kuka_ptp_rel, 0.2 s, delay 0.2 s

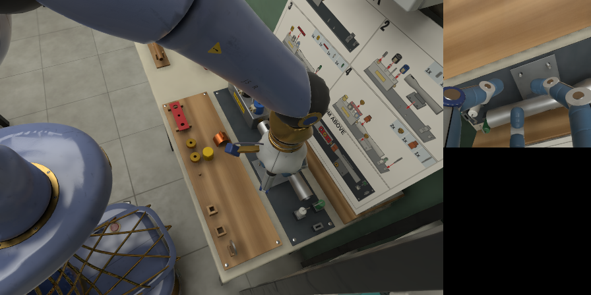R joints 30 39 7 99 -5 40 -49, 513 -205 71, 5 -1 -100, 89 46 5, 38, tips 0 -27 147, 23 13 147, -23 14 146. Torso joints 542. Base. Camera 278 -332 593, 29 40 -87, 82 -57 2

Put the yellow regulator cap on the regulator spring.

PTP_REL {A1 -3.82, A2 -2.77, A3 0.72, A4 6.59, A5 -1.92, A6 -2.71, A7 1.04}
GRIP(38.4)
